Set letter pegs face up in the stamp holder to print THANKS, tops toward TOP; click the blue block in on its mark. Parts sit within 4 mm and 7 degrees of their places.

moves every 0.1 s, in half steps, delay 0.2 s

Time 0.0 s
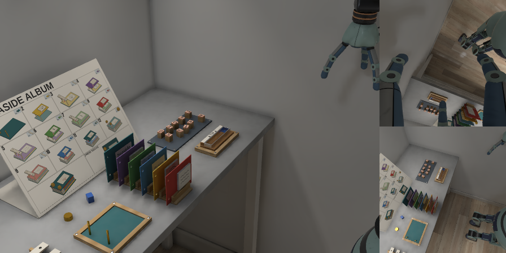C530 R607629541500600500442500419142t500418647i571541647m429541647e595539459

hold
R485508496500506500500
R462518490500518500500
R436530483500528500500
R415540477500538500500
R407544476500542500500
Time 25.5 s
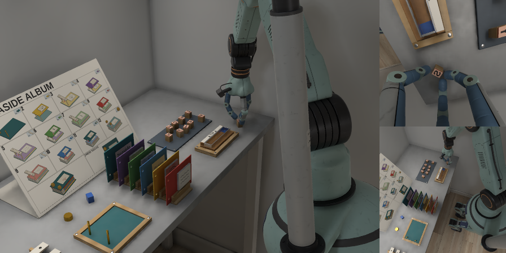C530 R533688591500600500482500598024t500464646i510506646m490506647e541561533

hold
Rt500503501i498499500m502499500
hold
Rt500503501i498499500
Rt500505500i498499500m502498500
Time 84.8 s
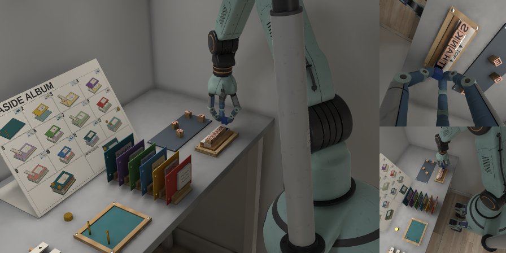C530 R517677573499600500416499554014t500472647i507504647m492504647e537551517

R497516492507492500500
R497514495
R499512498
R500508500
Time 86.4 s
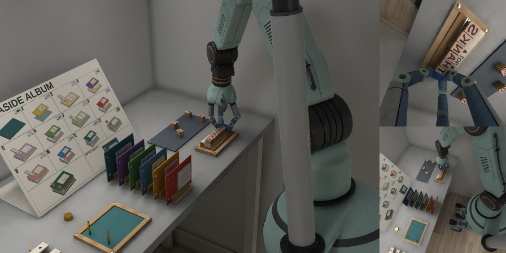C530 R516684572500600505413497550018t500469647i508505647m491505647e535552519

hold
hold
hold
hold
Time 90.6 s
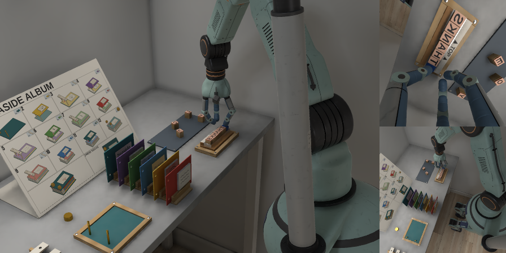C530 R513682576503600499416503554021t500467647i509505647m490506646e533555522

hold
hold
R497548502
R497556502
hold
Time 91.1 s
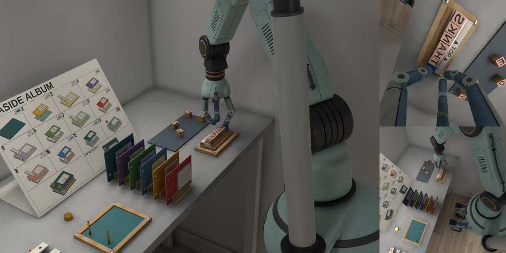C530 R513682576504600498416504554020t500468647i509505647m490506646e533556523

R497504507500500500500
R497502507500500500500
hold
hold
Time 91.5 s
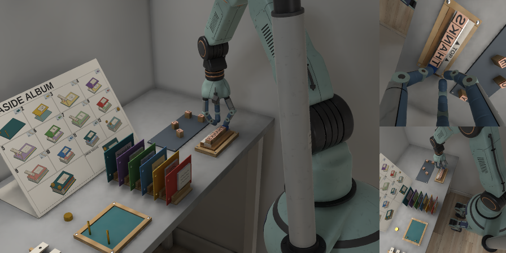C530 R513682577508600496417509555022t500465649i509505647m490506646e532556523

hold
R500496500t500512497i508505500m493504500
R503484498t500501497i521512500m480511500
R519468489503500505500t500487497i530517500m471517500
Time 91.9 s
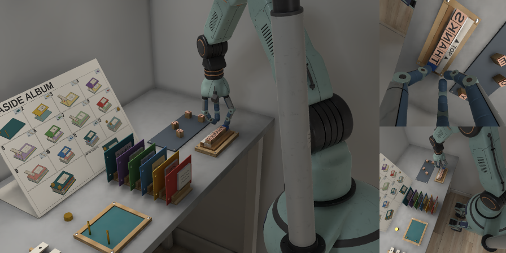C530 R513681577506600497416507554022t500466649i510505647m490506646e533556523

R537454480502500506500t500479499i526515500m474515500
R557438471503500508500
R567430467504500507500
R559438470503500505500
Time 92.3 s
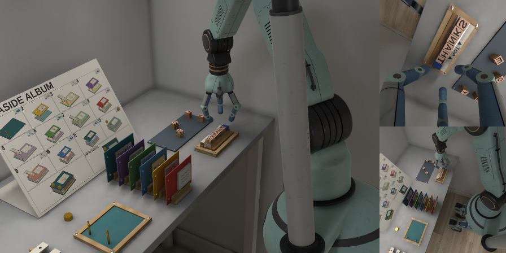C530 R519674574502600498416503554072t500455646i538522647m462522647e539548514

R542456476501500504500
R521478488
hold
hold
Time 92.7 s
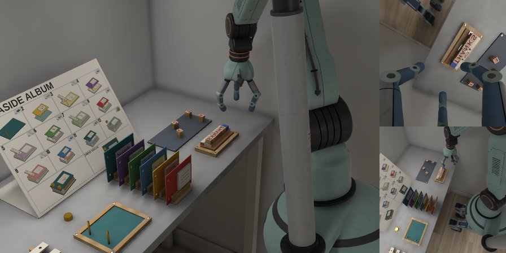C530 R530662568498600501416497554081t500451646i542524647m458524646e546542503

R500500500
hold
hold
hold
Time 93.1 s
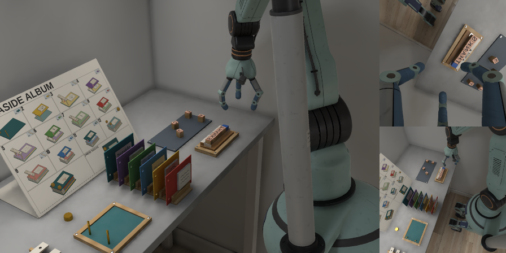C530 R530661568498600500416498554081t500451646i542524647m458524646e546542503

hold
hold
hold
hold
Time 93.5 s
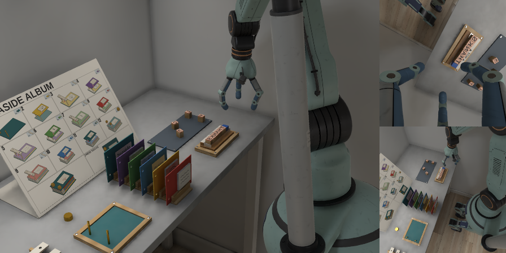C530 R530661568498600500416498554081t500451646i542524647m458524646e546542503

hold
hold
hold
hold
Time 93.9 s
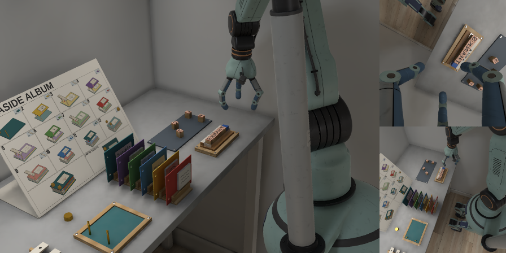C530 R530661568498600500416498554081t500451646i542524647m458524646e546542503

done
